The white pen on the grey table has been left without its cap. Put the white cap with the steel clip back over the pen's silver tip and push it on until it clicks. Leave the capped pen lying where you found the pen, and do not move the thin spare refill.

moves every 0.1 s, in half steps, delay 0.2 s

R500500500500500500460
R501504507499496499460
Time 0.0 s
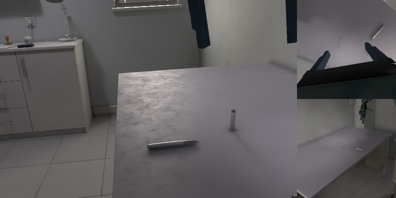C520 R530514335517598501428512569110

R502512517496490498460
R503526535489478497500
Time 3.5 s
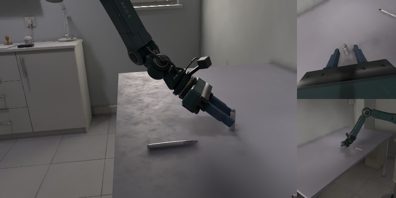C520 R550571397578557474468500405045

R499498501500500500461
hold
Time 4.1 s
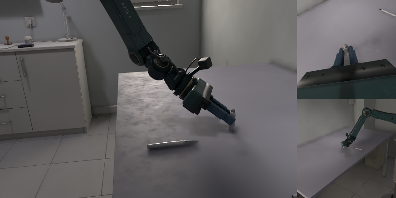C520 R550571397578557474468500405016

R476480506519508520500
R459484514533514535500
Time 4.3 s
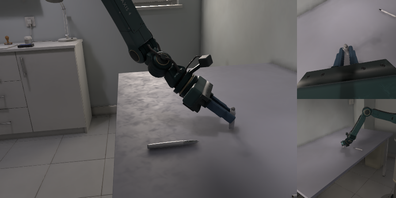C520 R549569397576560475467502406016

R443492518542516545500
R430498525548518557500
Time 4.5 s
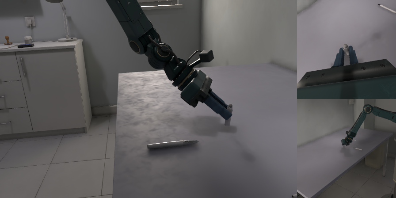C520 R546567398568570478463508407016

R421502530549516564500
R414504534547514571500
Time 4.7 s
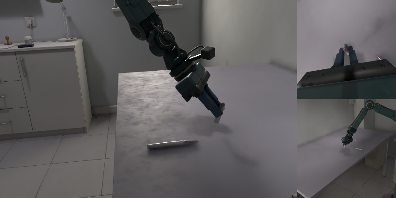C520 R539567401554583487455515412016

R410506535543508572500
R405510537537500575500
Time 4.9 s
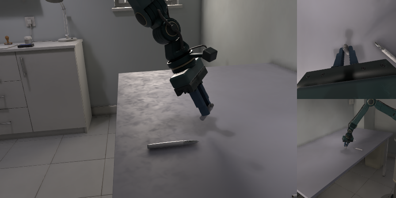C520 R531567404533594499447518417016

R405512537533492576500
R406516534527482576500
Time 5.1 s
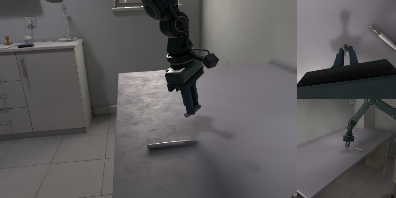C520 R522568408509599512442515420016

R409518528523472571500
R419522519517466559500
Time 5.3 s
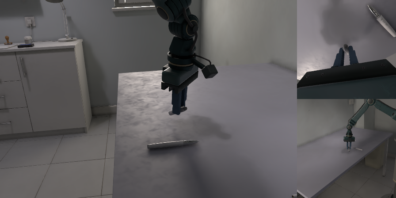C520 R513569412483596521443508418016

R436526508511466544500
R458528502508474529500
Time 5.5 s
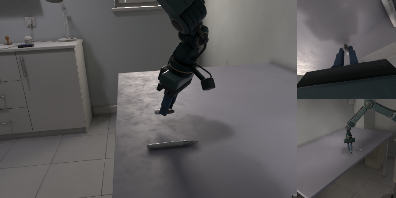C520 R504571414461589524452503412016

R476528498504484516500
R490520498
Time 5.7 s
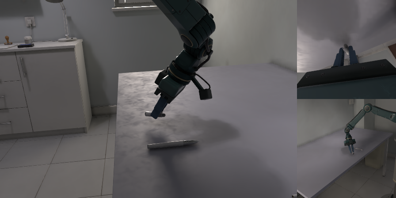C520 R499574414449583522461500408016

R497514500
hold
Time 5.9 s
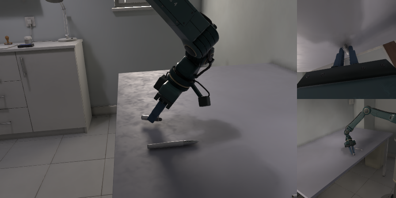C520 R498576414446582521464500407016

hold
hold
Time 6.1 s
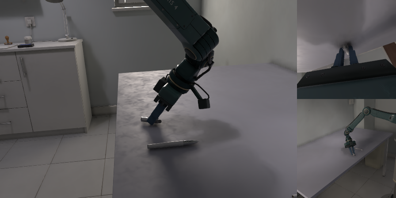C520 R498577414447582521464500407016

R500500500500500500518
hold
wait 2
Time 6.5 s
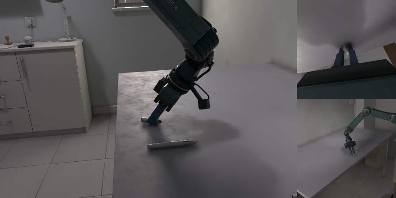C520 R498577414447582521464500407016

hold
hold
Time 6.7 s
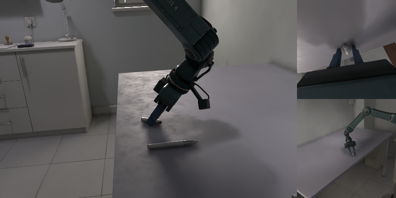C520 R498577414447582521464500407034

hold
R500490500
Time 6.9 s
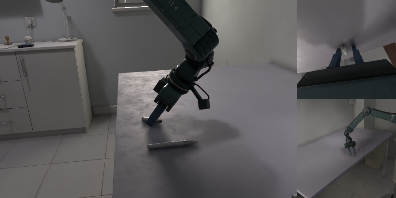C520 R498577414447582521464500407034

R500480500501502499500
R502470496502512496500
R503468492502524490500
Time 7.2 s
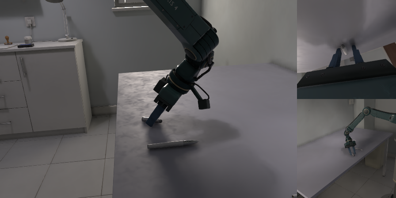C520 R498576414447582521463500407034

R508472482501536477500
R511482471498542466500
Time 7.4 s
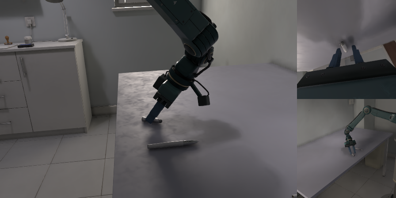C520 R498573413449583524459501409034

R514492457493536452500
R516500444486528439500
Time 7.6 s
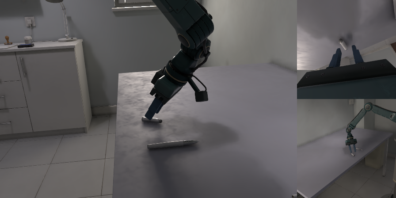C520 R499570412460587530448505415034

R516500435478512430500
R518498431474498426500
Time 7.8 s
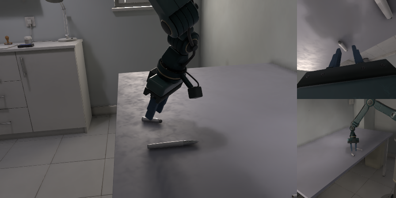C520 R501570407479593531439513422034

R519494436468482425500
R517490440467472430500
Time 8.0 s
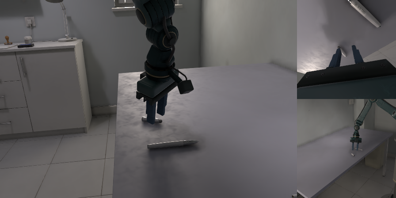C520 R502570400503597524440522423034

R517488445464462435500
R514488448461458441500
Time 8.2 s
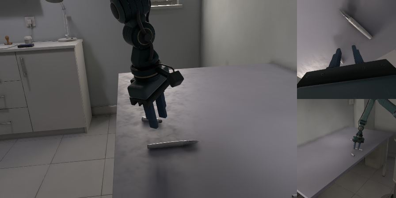C520 R504569394526595515452526416034

R513490455461454446500
R512494464463454452500
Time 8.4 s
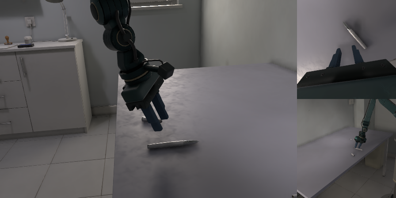C520 R505568388545589508470524408034

R512502475469460464500
R510512485475468474500
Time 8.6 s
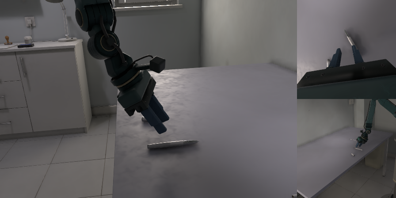C520 R507567384559581505488515402034

R510518490485480484500
R509520495
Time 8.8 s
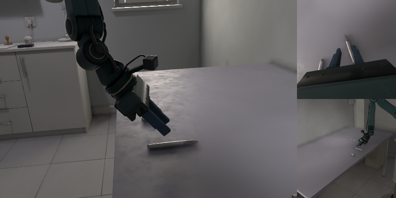C520 R508567381567574506503505400034

R507512499
hold
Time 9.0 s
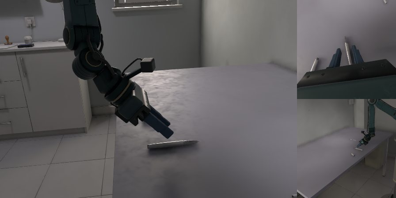C520 R509569381570571507509500400034

hold
R501506501500500500500
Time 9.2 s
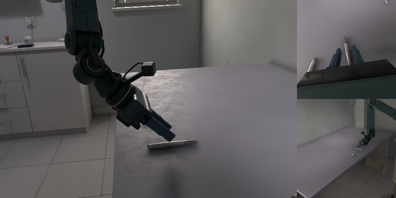C520 R509570381570571507509500400034

R503514500
R506524503
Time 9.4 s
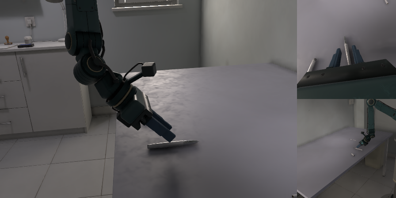C520 R509570380570571507509500400034

R506530503
R506526503500498500500
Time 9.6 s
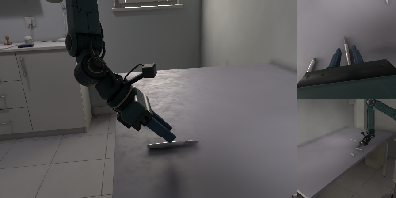C520 R509572381570571507509500400034

R504518502500498500466
R503510500
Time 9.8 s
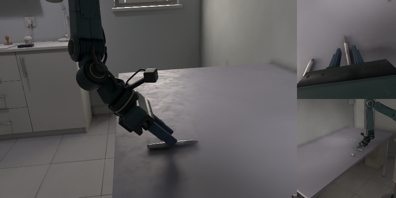C520 R510575381570571507509500400034

hold
hold
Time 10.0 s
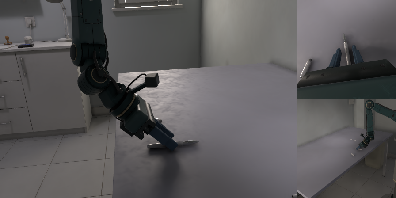C520 R511576381570571507510500401034

R499500501
hold
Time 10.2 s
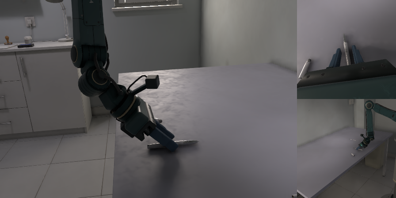C520 R511577381570571507510500400029

hold
hold
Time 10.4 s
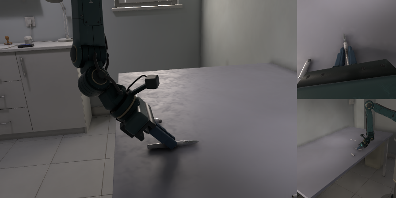C520 R510577381570571507510500400011

hold
R500494500
R499486501
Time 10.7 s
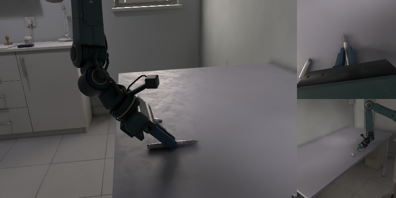C520 R510577381570571507510500401010

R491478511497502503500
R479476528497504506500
